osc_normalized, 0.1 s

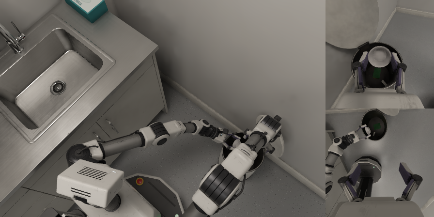R 614 -266 846, 0 0 -100, 0 -100 0, 96. L 681 -168 462, 31 -86 -41, -94 -34 0, 58. Camera 177 -295 2064, 23 34 -91, 66 -74 -11

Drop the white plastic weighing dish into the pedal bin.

[0.002, -0.001, -0.056, 0.000, 0.000, 0.000, -1.00, 0.002, 0.001, -0.055, 0.000, 0.000, 0.000, -0.17]
